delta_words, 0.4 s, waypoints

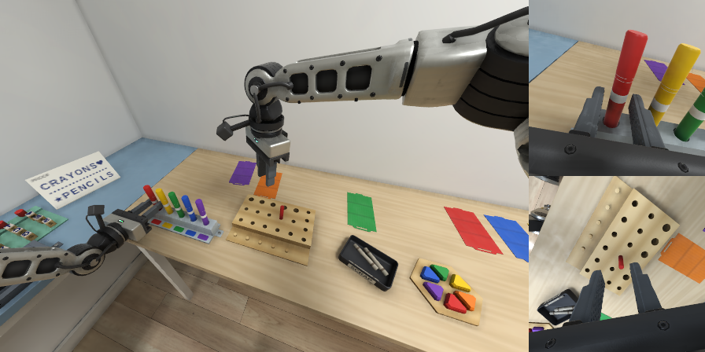R 4 284 336, 0 100 0, -48 0 87, 32. L -360 443 386, 31 13 94, 95 0 -31, 31. Base. Head 5 40. Camera 515, 0 65 76, 100 0 0

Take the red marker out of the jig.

R right 0 tipaway 0 L right 4 away 12 tipaway 0 B500500500
